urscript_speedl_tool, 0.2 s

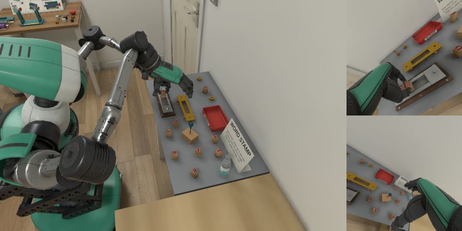R -11 489 586, 0 100 0, 100 0 10, 96, tips 15 -12 123, 21 106 124, 4 106 125, -13 107 122, -28 104 102. L -60 704 847, 0 100 0, -97 0 -23, 7, tips 15 -31 124, 15 -61 125, 6 -45 62, -10 -43 56, -22 -42 51. Camera 765, -1 72 69, 100 1 0

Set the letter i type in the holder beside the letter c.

speedl(in_tool([0.000, 0.000, 0.000, 0.00, 0.00, 0.00]), a=5) # right
rq_move(0) # right
set_thumb([0.000, 0.000, 0.000]) # right
set_index([0.000, 0.000, 0.000]) # right
set_middle([0.000, 0.000, 0.000]) # right
set_ring([0.000, 0.000, 0.000]) # right
set_little([0.000, 0.000, 0.000]) # right
speedl(in_tool([-0.012, 0.001, 0.016, 0.00, 0.00, -0.04]), a=5) # left
rq_move(255) # left
set_thumb([0.000, 0.000, 0.000]) # left
set_index([0.000, 0.000, 0.000]) # left
set_middle([0.000, 0.000, 0.000]) # left
set_ring([0.000, 0.000, 0.000]) # left
set_little([0.000, 0.000, 0.000]) # left
